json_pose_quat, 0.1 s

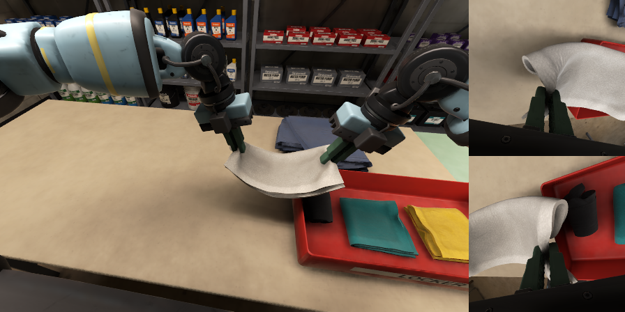R 493 -158 1037, 2 32 -95, -5 -95 -32, 9. L 502 50 1037, -2 -32 -95, -6 -95 32, 7. Base. Head 8 46. Camera 183 12 1338, 69 10 -72, 15 -99 0
{"right": {"position": [0.493, -0.158, 1.037], "rotation": [0.162, -0.986, 0.023, -0.004], "gripper": 0.009}, "left": {"position": [0.502, 0.050, 1.037], "rotation": [0.161, 0.987, -0.030, -0.005], "gripper": 0.007}, "base": [0.000, 0.000, 0.000], "head": [0.148, 0.800]}

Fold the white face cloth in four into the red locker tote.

{"right": {"gripper": 0.005}, "base": [-0.005, -0.034, -0.001], "head": [0.148, 0.802]}
